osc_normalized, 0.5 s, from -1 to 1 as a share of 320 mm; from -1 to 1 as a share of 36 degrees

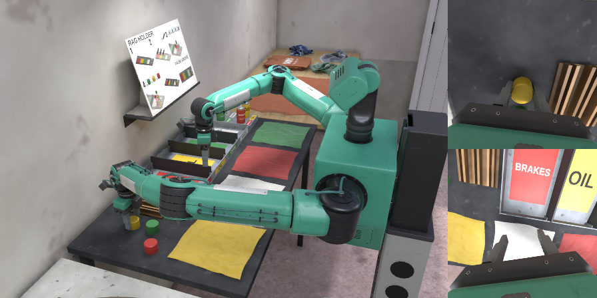R 603 -139 154, 0 1 -100, 34 -94 -1, 64. L 773 148 19, 0 0 -100, -8 -100 0, 42. Base. Camera 26 1100 922, 33 -82 -47, -93 -36 -3

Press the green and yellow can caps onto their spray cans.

[0.000, 0.000, 0.000, 0.000, 0.000, 0.000, -0.16, 0.002, -0.002, 0.040, 0.000, 0.000, 0.000, 0.28, 0.000, 0.000, 0.000]
